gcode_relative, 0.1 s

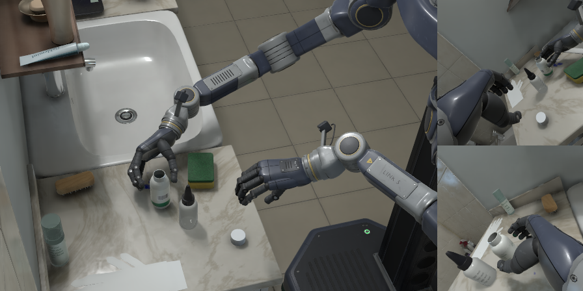R 660 -24 67, 3 95 -31, 100 -3 2, 63, tips 15 8 125, 21 85 125, 4 86 125, -13 86 121, -28 88 109. L 476 153 166, 42 -6 -91, -88 21 -42, 50, tips 15 -14 124, 21 -79 125, 4 -79 125, -12 -80 121, -28 -82 109. Camera 836 1062 1345, -20 -66 -73, -96 26 3

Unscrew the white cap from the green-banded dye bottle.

T1 G91 G1 X-1.0 Y-13.9 Z6.0 A-0.3 B0.0 C0.3 S62.9
T2 G91 G1 X0.0 Y0.0 Z0.0 A0.0 B0.0 C0.0 S49.6
